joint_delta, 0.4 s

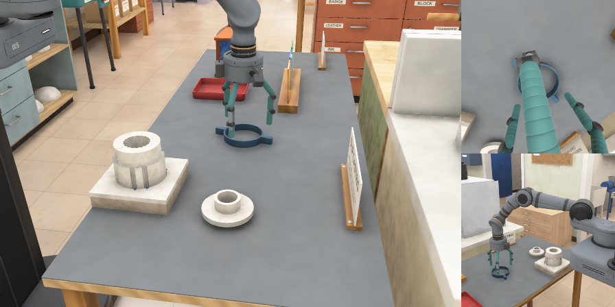R joints 6 -30 74 66 -12 47 -153, 638 176 39, 0 1 -100, 27 96 1, 128. Torso joints 865. Base. Camera 789 -908 571, -15 86 -49, 99 16 -1

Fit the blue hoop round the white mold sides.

R500500515495499482510500
